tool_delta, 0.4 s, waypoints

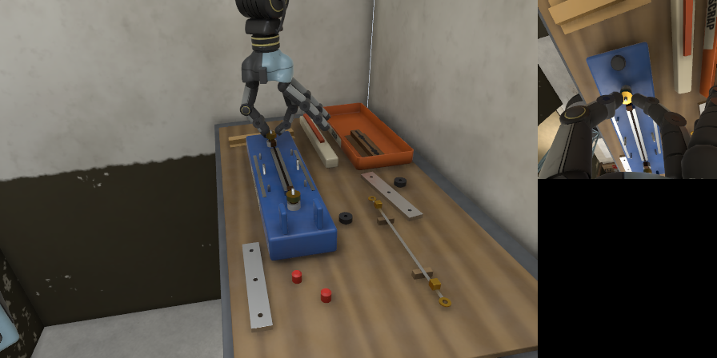R -18 338 826, 0 100 1, 99 0 -15, 12, tips 0 -19 175, 30 124 157, 0 17 178, -30 124 157. Camera 455, -4 50 86, 100 7 0

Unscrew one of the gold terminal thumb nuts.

R501500503500500406501t500499501i500500500m500500499
